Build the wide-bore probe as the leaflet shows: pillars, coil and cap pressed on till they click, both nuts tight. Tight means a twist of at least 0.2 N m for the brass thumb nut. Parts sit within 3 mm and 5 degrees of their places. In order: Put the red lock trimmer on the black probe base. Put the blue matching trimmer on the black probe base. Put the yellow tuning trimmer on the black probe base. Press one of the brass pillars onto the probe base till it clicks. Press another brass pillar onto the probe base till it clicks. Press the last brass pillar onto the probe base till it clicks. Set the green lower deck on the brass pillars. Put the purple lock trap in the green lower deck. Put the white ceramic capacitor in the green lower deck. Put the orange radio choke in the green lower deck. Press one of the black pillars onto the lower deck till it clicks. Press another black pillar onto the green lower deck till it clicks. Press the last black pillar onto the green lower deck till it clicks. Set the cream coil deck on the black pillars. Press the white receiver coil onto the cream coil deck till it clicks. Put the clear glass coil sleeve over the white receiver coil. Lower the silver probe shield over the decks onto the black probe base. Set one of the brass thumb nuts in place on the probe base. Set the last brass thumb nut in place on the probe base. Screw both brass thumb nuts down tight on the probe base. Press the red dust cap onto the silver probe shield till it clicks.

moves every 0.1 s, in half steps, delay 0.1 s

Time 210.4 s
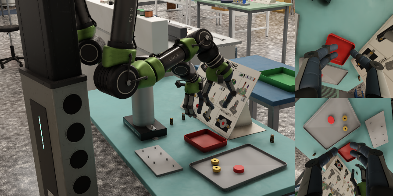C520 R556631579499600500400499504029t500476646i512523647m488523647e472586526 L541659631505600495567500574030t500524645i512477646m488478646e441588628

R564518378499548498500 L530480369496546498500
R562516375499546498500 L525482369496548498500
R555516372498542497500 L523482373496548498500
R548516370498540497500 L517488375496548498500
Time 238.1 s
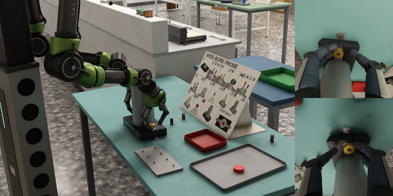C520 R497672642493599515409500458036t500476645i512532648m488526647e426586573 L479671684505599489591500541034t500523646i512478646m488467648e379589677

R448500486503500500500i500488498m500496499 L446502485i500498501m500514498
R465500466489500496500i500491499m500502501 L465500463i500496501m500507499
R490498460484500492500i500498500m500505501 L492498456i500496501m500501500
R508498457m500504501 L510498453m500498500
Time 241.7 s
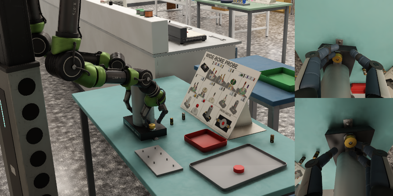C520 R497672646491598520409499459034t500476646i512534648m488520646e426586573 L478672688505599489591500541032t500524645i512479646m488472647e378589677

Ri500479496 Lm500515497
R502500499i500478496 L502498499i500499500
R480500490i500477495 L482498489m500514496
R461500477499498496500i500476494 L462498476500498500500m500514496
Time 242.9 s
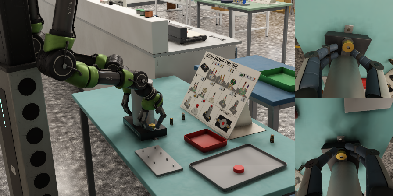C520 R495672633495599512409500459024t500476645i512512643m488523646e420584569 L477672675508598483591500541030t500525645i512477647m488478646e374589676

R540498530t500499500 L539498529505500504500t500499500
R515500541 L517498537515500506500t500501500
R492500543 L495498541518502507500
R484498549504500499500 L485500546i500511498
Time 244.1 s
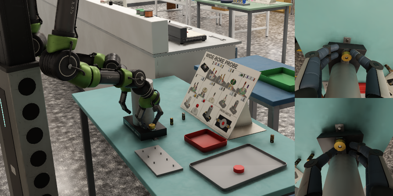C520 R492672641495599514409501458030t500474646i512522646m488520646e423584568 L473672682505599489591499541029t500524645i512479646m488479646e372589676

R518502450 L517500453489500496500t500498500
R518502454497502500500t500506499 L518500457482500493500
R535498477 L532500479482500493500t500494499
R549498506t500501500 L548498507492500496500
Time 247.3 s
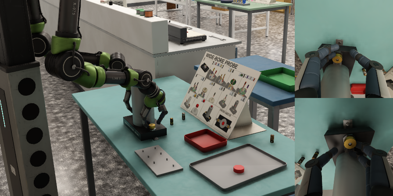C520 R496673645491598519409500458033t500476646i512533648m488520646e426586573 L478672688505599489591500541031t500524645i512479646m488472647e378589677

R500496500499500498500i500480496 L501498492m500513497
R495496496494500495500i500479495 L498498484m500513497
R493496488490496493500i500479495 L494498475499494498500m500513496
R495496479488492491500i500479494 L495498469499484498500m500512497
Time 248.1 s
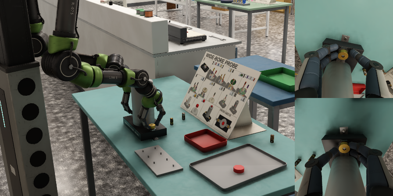C520 R495672640494599512412501452028t500476646i512519646m488523646e424585570 L476672682507599490584500555028t500524645i512478646m488480646e376589676

Ri500490496 L508498491500450500500m500507498
Ri500494498 L507498492500450500500m500505498
Ri500495498 L505498494502452499500
Ri500497499 L504498495502458499500m500503499
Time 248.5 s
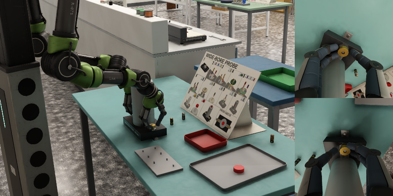C520 R496672639494599512414501449026t500476646i512516644m488523646e423585571 L477672680509599492565500576027t500524645i512478646m488482645e378589676

Ri500498499 L502498496502470499500m500502500
Ri500499500 L500498497500484500500m500500501
Ri500499500 Lm500496501
Ri500500501 Lm500494501
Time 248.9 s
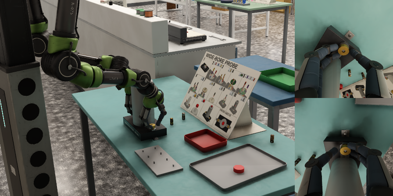C520 R496672639494599512414501449027t500476646i512517645m488523646e423585571 L478672680511599494552499585027t500524645i512478646m488483646e381589676

Rt500505500i500502501m500495500 Lt500496500i500504500m500503501
R500500503500500500500i500503501 L498500501m500504500
Rt500505500i500503501m500500499 Lt500496500i500504500m500504500
Rt500505500m500501500 Lt500496500i500499500m500505500
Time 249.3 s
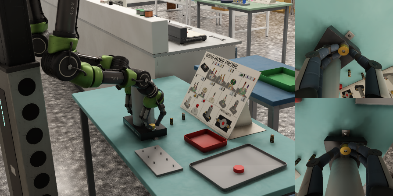C520 R496672639494599511414501449024t500480646i512520646m488522647e424585571 L478672680511599494552500586023t500521645i512480647m488483646e381589676

Rt500505500 Lt500501500
Rt500505500 Lt500499500i500501500m500499500
Rt500501500m500499500 Lt500488496i500511497m500508497
Rt500512495i500490497m500489497 Lt500478490i500518494m500516493
Rt500523488i500480493m500479493 Lt500477489i500519493m500518492
Rt500531481i500474489m500473489 Lt500478489i500520492m500518492
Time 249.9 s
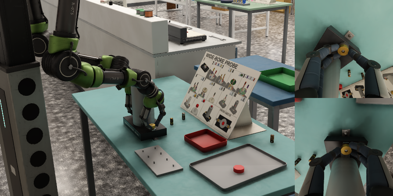C520 R496672640494599511414501449019t500485645i512520646m488523647e424585571 L478672680511599494552500586018t500518645i512480646m488485646e381589676

hold
Ri500475489m500473489 Lt500478489i500521492m500518492
Lt500477489
Li500522492m500519492
Lt500476488i500522491
Lt500475488i500523491m500520491
Lt500475487
Lt500474487i500524490m500521491
L496498501500506500500t500473486m500521490
L492498503500518500500i500525490
L492498503499530498500t500472485i500525489m500522490
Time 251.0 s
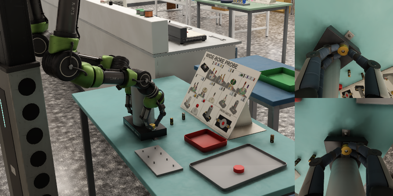C520 R496672640494599511414501449017t500487644i512519646m488522646e424585571 L478672680510599494552500585017t500517644i512481646m488486646e381589676

L492498503502538499500t500471484i500527488m500523489
L492498503502542499500
L494498505502544499500
L492498506500544500500
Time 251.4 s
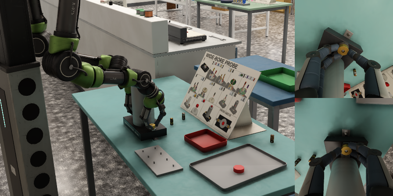C520 R496672640494599512414501449017t500487644i512519646m488522646e424585571 L478672679509599492568500574016t500517644i512480646m488488646e379589676

L492498506500544500500
L492498506502538499500
L492498506502530499500
L492498506502522499500
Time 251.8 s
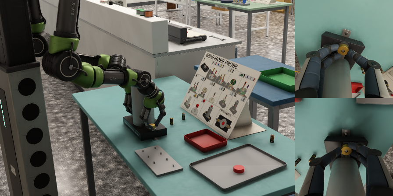C520 R496672640494599512414501449017t500487644i512519646m488522646e424585571 L478672679507599489583500556015t500516644i512480646m488488645e377589676

L493498508503518500500i500529487m500519490
L493498508503516500500
L493498508503516500500
L493498508500516500500
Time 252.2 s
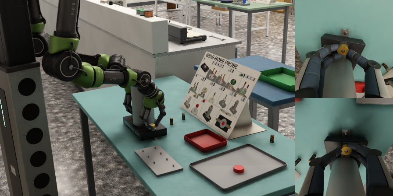C520 R496672640494599512414501449017t500487644i512519646m488522646e424585571 L478672679506599489588500547015t500516644i512480646m488489645e377589676

L493498508500516500500
L493498508502516499500
L493498508502518499500
L492498509502518499500
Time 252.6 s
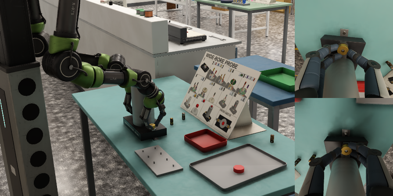C520 R496672640494599512414501449017t500487644i512519646m488522646e424585571 L478672679505599488592500540015t500516644i512479646m488489645e377589676

L493498510502516499500t500473486i500531486m500517492
L493498510502512499500
Rt500528483m500473488 L493498510503508500500t500472485i500528489m500519490
hold
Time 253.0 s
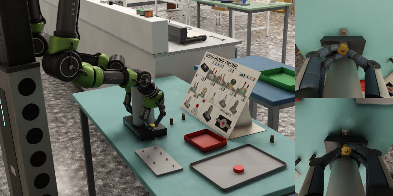C520 R496672640494599512414501449017t500487644i512519646m488522646e424585571 L478672679505599488595500532014t500516643i512479646m488491645e377589676

hold
hold
R494496499497512500500
R492496499497526500500
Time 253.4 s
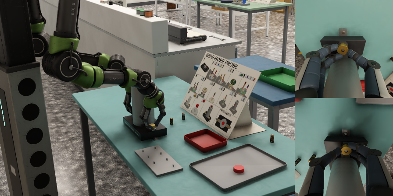C520 R496672639494599512414501449017t500486644i512518646m488522646e424585571 L478672679504599488595500531014t500515643i512479647m488491645e377589676

R492496499497536500500
R492496499500540500500
R492496499500542500500t500530483i500478490m500474489
R493496500500542500500
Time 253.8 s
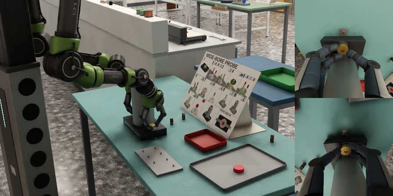C520 R496672639496599511407500464017t500485645i512517645m488521646e425585570 L478672679504599488595500531013t500515643i512479647m488491645e377589676

R493496500500534500500
R493496500500526500500
R494496502500520500500
R494496502500518500500
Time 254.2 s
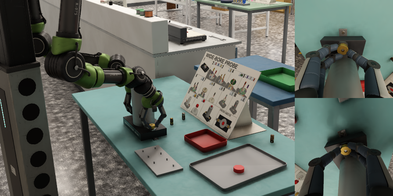C520 R496672639498599512402500483017t500485645i512517645m488521646e427585569 L478672679504599488595500531013t500515643i512479647m488491645e377589676

R497498502500498500500 L497498502500500500500
hold
hold
hold
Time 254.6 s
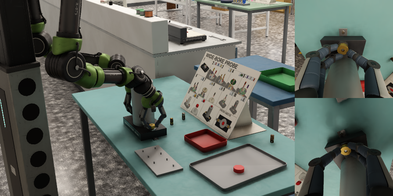C520 R496673639498599512401500484017t500485645i512517645m488521646e427585569 L478672678504599488595500531013t500515643i512479647m488492645e377589676

hold
Rt500522489i500484494m500482493 Lt500480490i500521492m500512493
R496496501t500507498i500495499m500494499 L495496504t500494498i500506499m500504499
Rt500499500i500501500m500501500 Lt500501500i500499500m500499500
R497496502t500498500i500502500m500502500 Lt500502500i500498500m500498500
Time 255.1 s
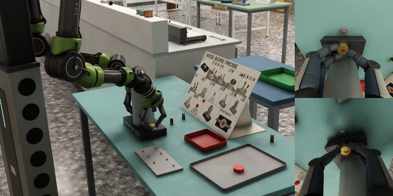C520 R496672639498599512401500483018t500485645i512518646m488521646e427585569 L478672678503599488595500531014t500515643i512478647m488491645e377589677

R497496502t500497500i500503500m500503500 Lt500503500i500497500m500497499
Rt500497500i500504500m500504500 Lt500504500i500496500m500495500
Rm500502500 Lt500507501m500487501
Rt500499499m500499499 Li500500499m500485501
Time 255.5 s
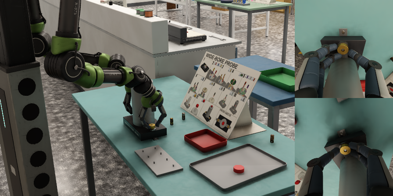C520 R496672639498599512401500484025t500481645i512521646m488524646e427585569 L478672679504599488595500531021t500519644i512475647m488488645e377589677

Rt500497500m500498500 Lt500503501i500502499m500487500
Rt500496500 Lt500501501m500496500
L499498498m500501500
R499498498t500497500i500501500 Li500501500
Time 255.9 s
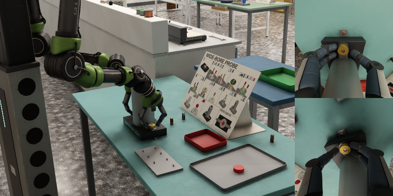C520 R495672639498599512401500484028t500478645i512523646m488524646e427585569 L478672679504599488595500531033t500524645i512475646m488474646e377589677

hold
hold
hold
L497498502500492500500m500499500
L495500506500486500500t500496499i500503500m500502500
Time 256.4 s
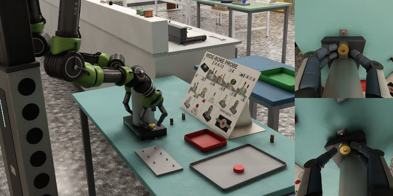C520 R496672639498599512401500484031t500475645i512524646m488523646e427585569 L478672679504599488595500531032t500525645i512476646m488476646e377589676

L491500512500482500500t500499500i500501500m500501500
Rm500501500 L487500517502484499500t500495499i500503500m500503500
L484500519t500501500i500499500m500500501
L484500519i500499500
